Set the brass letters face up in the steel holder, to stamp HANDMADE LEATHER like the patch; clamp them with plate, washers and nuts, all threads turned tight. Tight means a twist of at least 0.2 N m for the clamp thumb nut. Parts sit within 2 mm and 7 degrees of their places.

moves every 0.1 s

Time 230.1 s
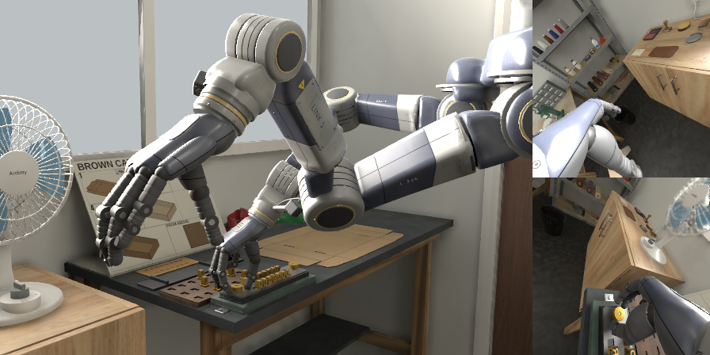C507 R482587506500600500407500463029t515525624i524569625m507569626r490541566l478539559e543498575 L470532383500600500585500552096t515512623i521394624m504394625r487393622l472396602e521530446

hold
R501501500t500501500i500499500m500499500
Rt500505499i500497499m500497499
Rt500503500i500496500m500496500
Rt500504500i500496500m500495500
Rt500498500i500496500m500495500
Rt500498500i500495500m500499500
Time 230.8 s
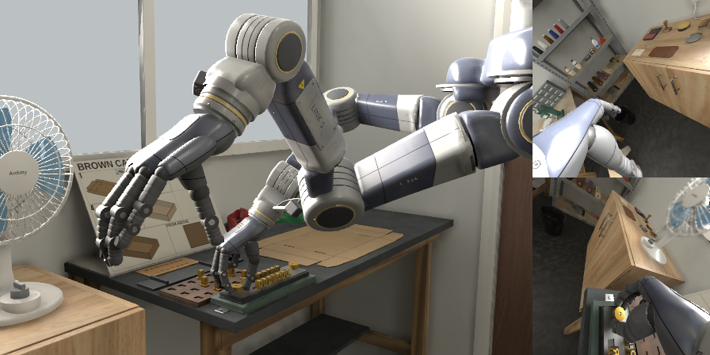C507 R482587506500600500407500463021t515528624i524564625m507564626r490541566l478539559e543499575 L470532383500600500585500552096t515512623i521394624m504394625r487393622l472396602e521530446

Ri500496500
Ri500496500
Ri500495500
Rt501504500i499498500m500497499
Rt501515497i498494498m499492497r500500498l501501498
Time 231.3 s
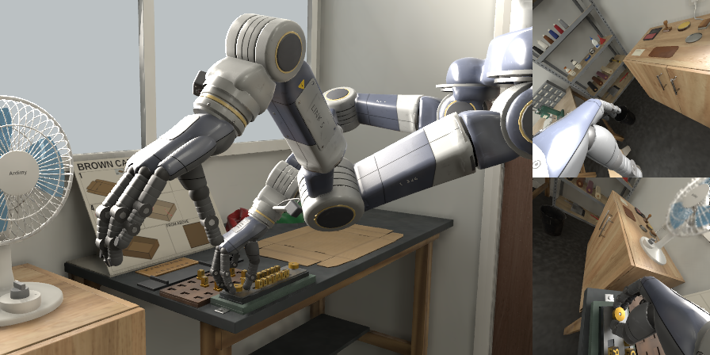C507 R482587506500600500407500463020t515527624i524559626m507564626r490541566l478539559e543499575 L470532383500600500585500552096t515512623i521394624m504394625r487393622l472396602e521530446

Rt502524492i498489495m499487494r500500497l501500497
Rt502519494i498491496m499490496r500500497l501500497
R501500501500502500500i498490496m500488496r500500497l501500498
R501500500500514500500r500500497l501500498
R501500500500526500500r500500497l500500498e495513492
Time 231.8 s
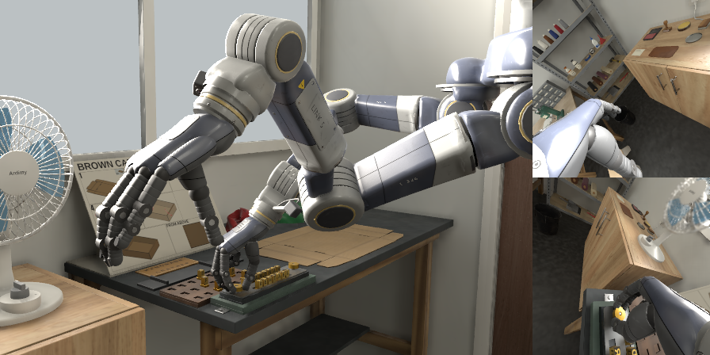C507 R482587506500600500404500472015t515530624i524558625m506563626r490541561l479539556e542501575 L470532383500600500585500552096t515512623i521394624m504394625r487393622l472396602e521530446

R500500501500531500500r500500497l500500498
R500501502500532500500t502518494m499486494l500500498e489510483
R501501503501532500500t503521493i498491497m499485493r500501497l500501498
R501500503501532500500t505523492i498491497m498483493
R501500504501527500500t507524491m498482492l500501499
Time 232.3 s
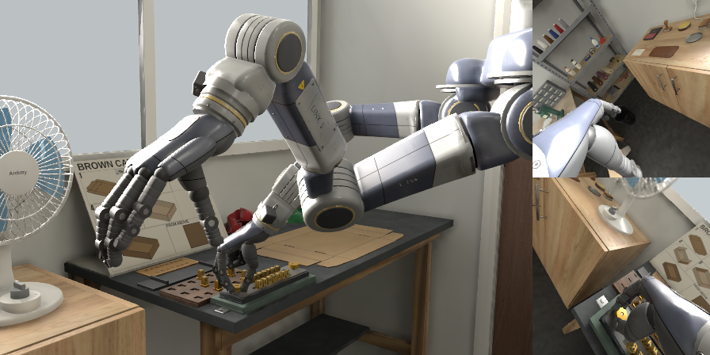C507 R482587505500600499404500530012t511532623i523554624m507564626r490541557l479540552e537507565 L470532383500600500585500552096t515512623i521394624m504394625r487393622l472396602e521530446

R502501505501521500500t508525491i498491497m498479491r499501499l500501499e493503485
R502501505500518499500e494502486
R502501504500518499500e495504487
R503501504501518499500e495506486
R503501504501518499500t509525490m499478490r500501499l500501500e495504486
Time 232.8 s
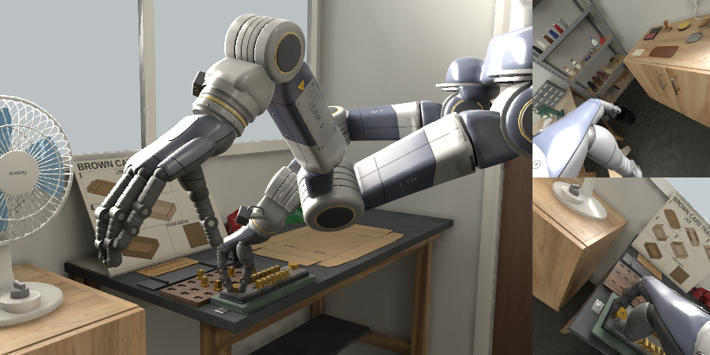C507 R481587505499600499420500560011t511533623i523552624m506565627r490542556l478541551e534510557 L469532383500600500585500552096t515512623i521394624m504394625r487393622l472396602e521530446

R503501505501518499500
R504501505500518499500
R504501505500519499500t511526490i498495497m496477489
R505501505501519499500t504521492i499496498m496476488
R505501505501518499500
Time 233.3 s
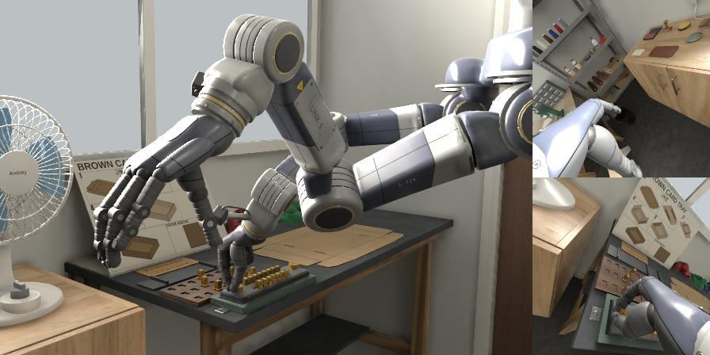C507 R480587505498600500444499583000t521542621i522549623m505563626r490543556l478542551e532513549 L469532383500600500585500552096t515512623i521394624m504394625r487393622l472396602e521530446

R508502503500517498500t497517492i499492497m500482492e498503488
R507503500499517498500t494513494e497502485
R507503499499516498500i497489495
R507503498500510499500t493514494i496488495m502485494
Ri496487495m501485493
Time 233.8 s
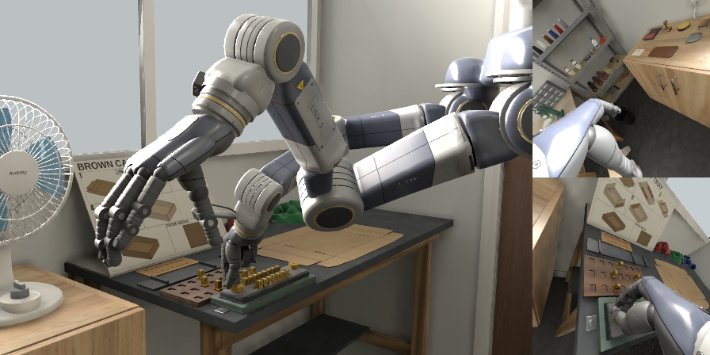C507 R480586507499600501470499595000t526545620i523553625m505559625r490543556l478542551e531514543 L469532383500600500585500552096t515512623i521394624m504394625r487393622l472396602e521530446

hold
Rt493515493i497485494m500484492
R506502497
R507497497
R508492497t496514494
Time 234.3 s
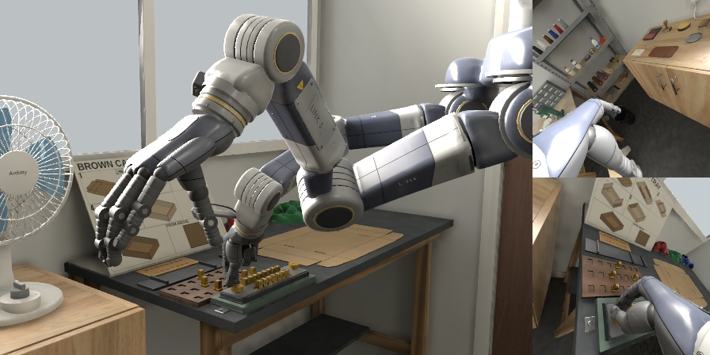C507 R481585507499600501471499596000t526547620i523554626m507557625r490543556l478542551e531514543 L469532383500600500585500552096t515512623i521394624m504394625r487393622l472396602e521530446

R507493497t494505498i499492496m498491495r500499502l501499501
R505497496t491489503i500506499m500505499r500498507l501498505
Rt491478504i501514500m500520504r500498506
Rt493479504i500514500m501519504
R500501500i500510500r500500502l500500502
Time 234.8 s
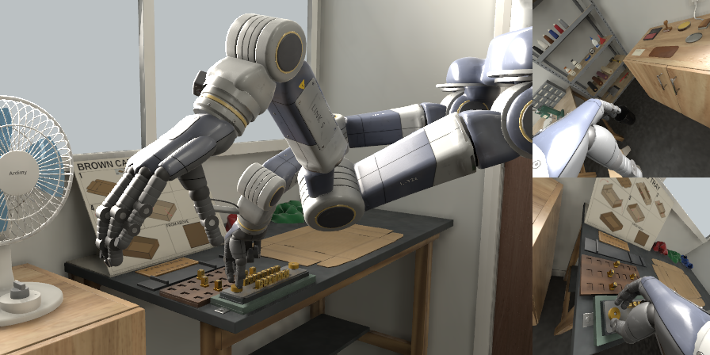C507 R482584506500600501470499595027t516526624i524568625m507569625r490540562l479540556e531513544 L470532383500600500585500552096t515512623i521394624m504394625r487393622l472396602e521530446

Ri500504500r500500502
Rm500501500r500500502l500500502
Rr500500502
Rr500500502
Rl500500501
hold
Rl501499501
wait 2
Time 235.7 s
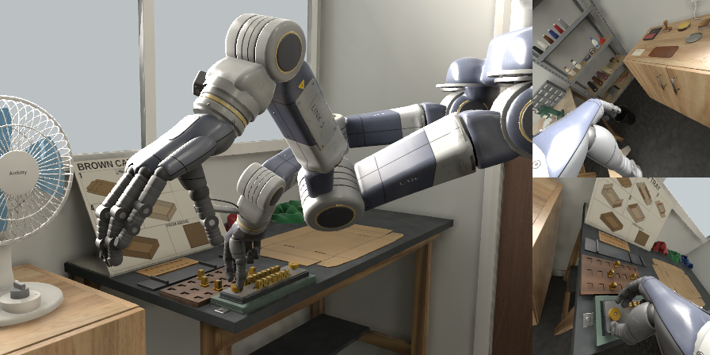C507 R482584506500600500470500595032t515523625i524570626m507571626r490540566l479539559e531513543 L470532383500600500585500552096t515512623i521394624m504394625r487393622l472396602e521530446

R500501500499478500500t500501500i500499500m500498500
R500501500499456500500e507487536
R502500501500448500500
R502500501500451500500e513485539
R501503500500470501500
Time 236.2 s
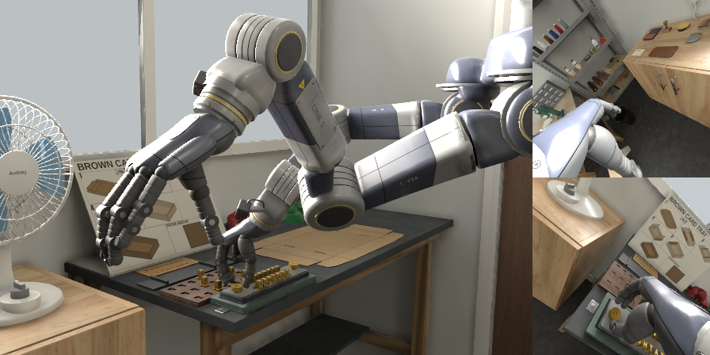C507 R482584506500600500415500552029t516524625i524569626m507569625r490540566l479539559e535508560 L470532383500600500585500552096t515512623i521394624m504394625r487393622l472396602e521529446

R500506499
R500508498
R500508498
hold
R501501500500500500500
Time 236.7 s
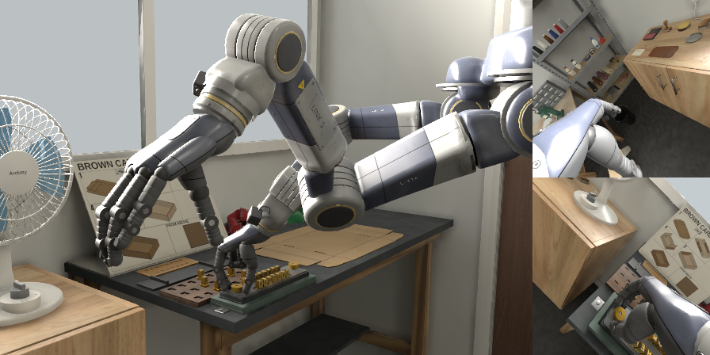C507 R482587506500600500411500545029t516524625i524569626m507569625r490540566l479539559e535509562 L470532383500600500585500552096t515512623i521394624m504394625r487393622l472396602e521530446

hold
hold
Rt500504499i500498499m500498499
Rt500510498i499495499m499495499r500500498l500500499
Rt499505500i500495500m500495500r500500501l500500501
Rm500496501r500500501l500500501
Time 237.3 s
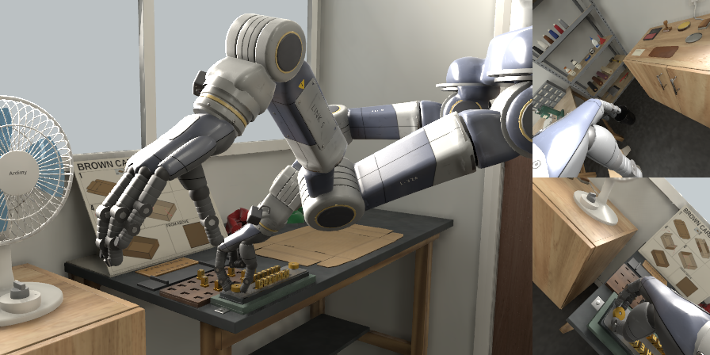C507 R482587506500600500411500545020t515530624i523564625m506565625r490540566l479539560e535509562 L470532383500600500585500552096t515512623i521394624m504394625r487393622l472396602e521530446

Rt500496500i501497500m500501500
Rt500497500i500496500
Ri500496500
Ri500496500
Rt500502500i500499500m500499500
Rt501515496i499494498m500493498r500500498l500500498
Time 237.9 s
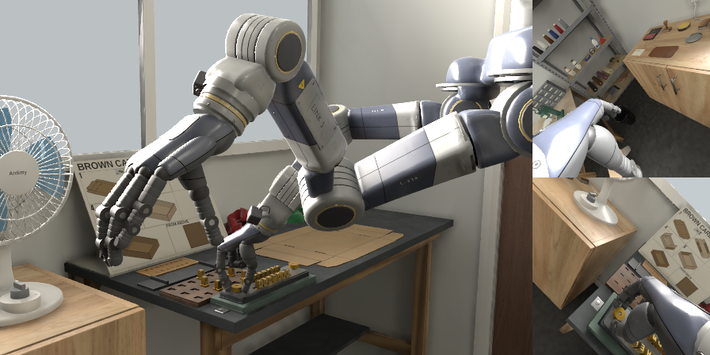C507 R482587506500600500411500545021t515527624i524560626m506566625r490540566l479539560e535509562 L470532383500600500585500552096t515512623i521394624m504394625r487393622l472396602e521530446

Rt503527491i498488495m499488495r500500497l501500497
Rt503527490i497487495m499488495r500500497
Rt502519493i498490496m500491496r500500497l501501497
R501500501500501500500r500500497
R501500501500507500500r500500497l500500498
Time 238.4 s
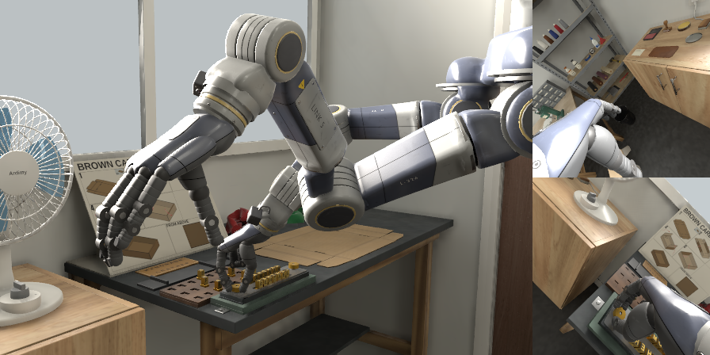C507 R482587505500600500411500545014t515532623i524559625m506564624r490540562l479540556e535509561 L470532383500600500585500552096t515512623i521394624m504394625r487393622l472396602e521530446

R501500501500515500500r500500497l500500498
R501500501500518500500e494503485
R501501501500518500500t503522492i497490496m499488495r500501497l500501498
R501500501500518500500t505525490i497489496m499486494l500501498
R502500502500518500500t507528488i497488495m499484493l500501498
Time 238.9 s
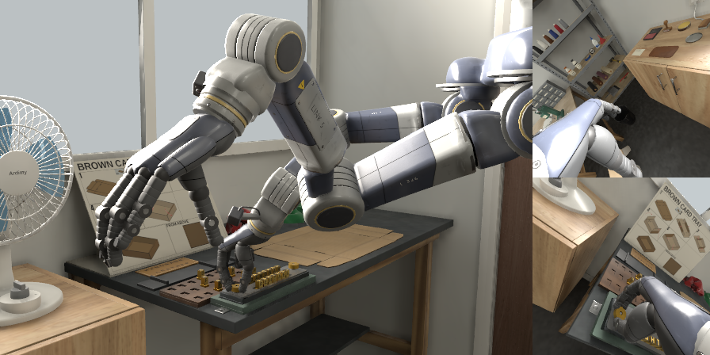C507 R482587505500600500429500570014t511532623i523558624m507565625r490541558l479541553e533512554 L470532383500600500585500552096t515512623i521394624m504394625r487393622l472396602e521530446

R502500502500511500500t509528488r500501499
Rt511528488l500501499
Rm498483493r499501499
hold
R503500502501502499500t512529488m498483492r500501499
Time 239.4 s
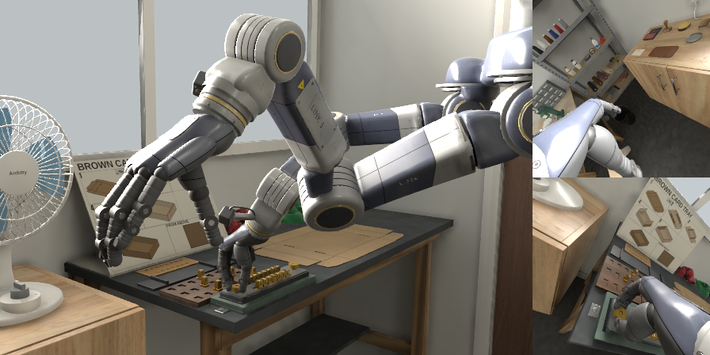C507 R481587505500600500436500576014t510532623i523557624m507565625r490542556l478542551e533513552 L470532383500600500585500552096t515512623i521394624m504394625r487393622l472396602e521530446

R502500502501509499500e497498491
R502501502500515500500t513528487
R502500503500512500500
R503500503t513531487i497487495m499480492
Rt503526489
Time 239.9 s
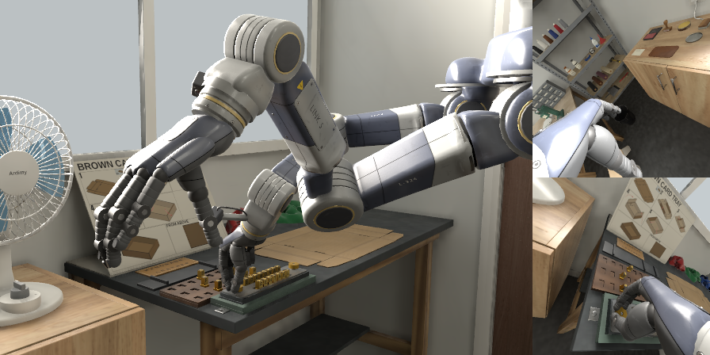C507 R481587505499600500448500585001t524543620i522554623m506563624r490543556l478542551e531513548 L469532383500600500585500552096t515512623i521394624m504394625r487393622l472396602e521530446

hold
R506500501500499500500t496517492i499488496m499484494
R507501501500492500500t495509497i500495498m500490496r500499502l500499501
R507501502500484499500t492496502i500504500m500496498r500499503l501499502
R506501502500477499500t490482504i501514501m500505500r500498508l501498507
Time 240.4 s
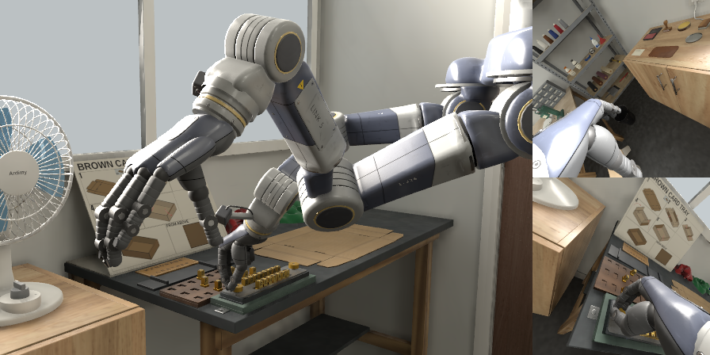C507 R481587506499600500435500576002t525543621i523557624m506564625r490541559l478541553e532513551 L469532383500600500585500552096t515512623i521394624m504394625r487393622l472396602e521530446

R506502502500471499500t489480504i501514501m500506500r500499505l500498505e507489525
R505502502500468499500t487478504i500511501m500506500
R505503502501470499500t486481502i499504500m500502500r500500502l500500502
R501501499t495494500i499500500
R500502498500500500500t501502500i500499500r500500502
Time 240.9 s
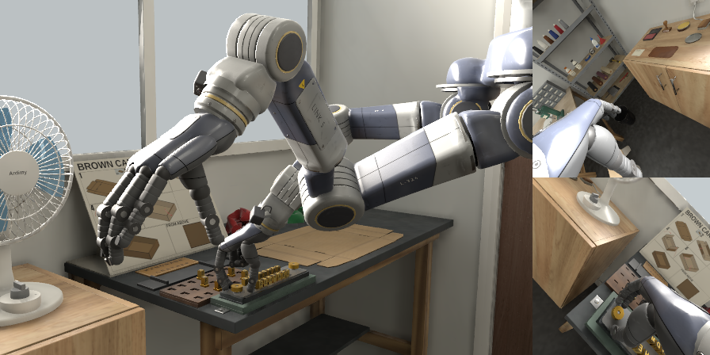C507 R482587506500600501409500542035t511519624i523569625m506569625r490540565l478539558e536509563 L470532383500600500585500552096t515512623i521394624m504394625r487393622l472396602e521530446

R500502498t503505500r500500502l501500501
Rt503504500
Rt502504500m500499500
Rt502509498i500497499m500497499r500500499l500500499
Rt501502500i500500501m501500500r499500500l500500501
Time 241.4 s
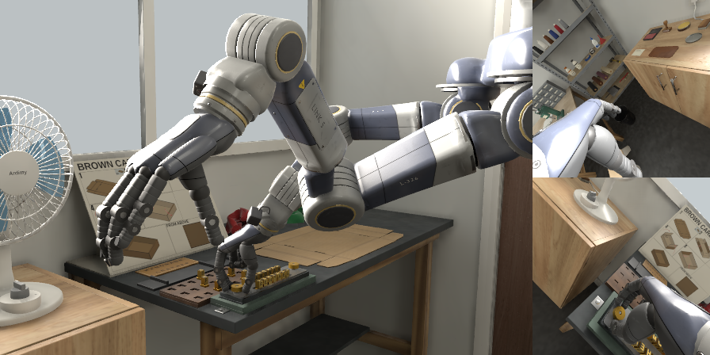C507 R482587506500600500411500545024t515528624i524567625m506567625r490540566l479539559e536509562 L470532383500600500585500552096t515512623i521394624m504394625r487393622l472396602e521530446

Ri500501500m500501500l500500501
R500501500t500497501r500500501
Rt500498500i500501500
R500501500t500498500
hold
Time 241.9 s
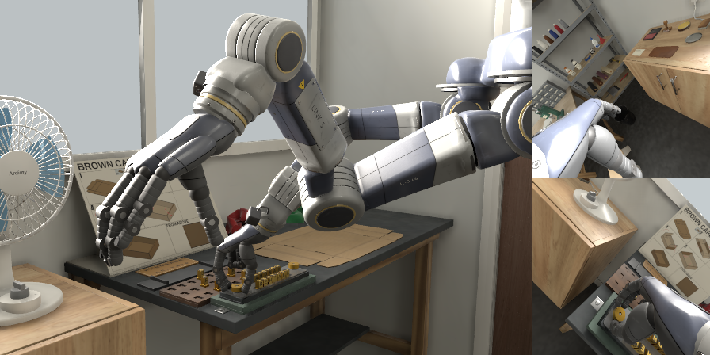C507 R482587506500600500411500545029t515525624i524569625m506569625r490540566l479539560e535509562 L470532383500600500585500552096t515512623i521394624m504394625r487393622l472396602e521530446

hold
hold
R502501499t500505500i500498500m500498500r500500499l500500499
R502501499500501501500t501517496i499492498m500493498r500500497l500500498
Rt503530490i498485496m500486495l500500497
R501501501500501500500t504534484i498482494m499483493r500500497l501500497
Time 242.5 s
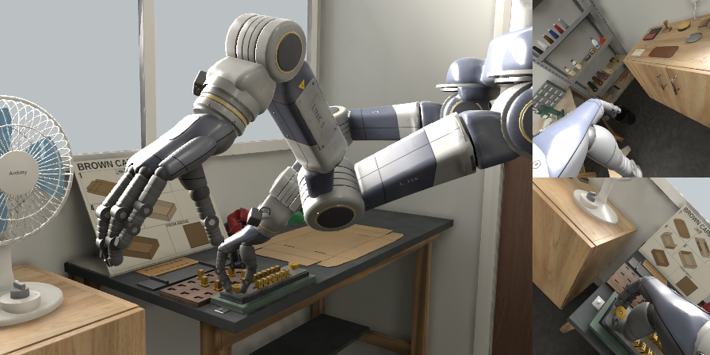C507 R482587505500600500411500545015t515533623i523561624m506565624r490540564l479539557e535510561 L470532383500600500585500552096t515512623i521394624m504394625r487393622l472396602e521530446

R500500501500508500500i499487495r500500497e497500493
R499500502500516500500t504532484i498486495m499482492r500500497l501501498
R500500502500520500500r500500497l500500498
R500500502500519500500i498488496r500500497l500500498e495503486
R501500502500512500500t508533485l500500498
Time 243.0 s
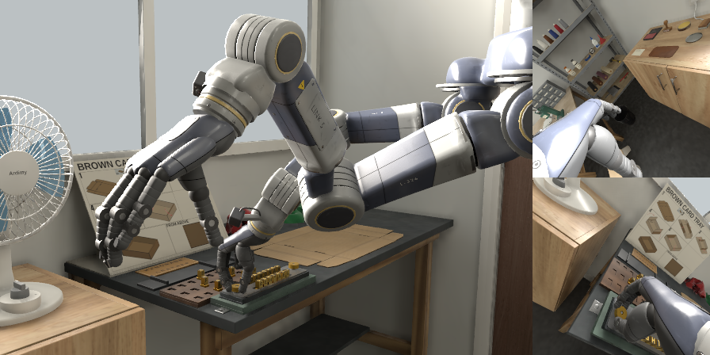C507 R482587505500600500426500568014t511533623i523559624m505566624r490540559l479540554e533511555 L470532383500600500585500552096t515512623i521394624m504394625r487393622l472396602e521530446

Rt510533484i498489496r500501497l500501498
hold
hold
R501500503500509500500r499501499l500501499
R501500503500516500500
